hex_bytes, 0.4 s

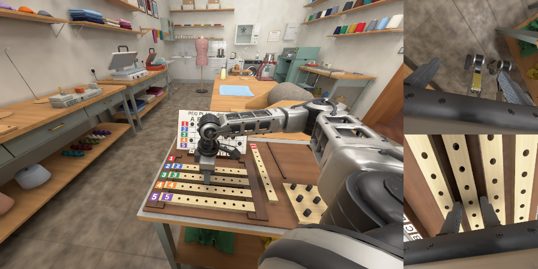R 21 400 333, 0 100 0, -12 0 -99, 36. L -357 256 14, 0 100 0, 81 0 59, 110. Base. Head -36 33. Camera 438, 0 55 84, 100 0 0

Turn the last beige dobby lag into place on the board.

9AE76363177D7F1B24ACD800800800800800800000800800800800800
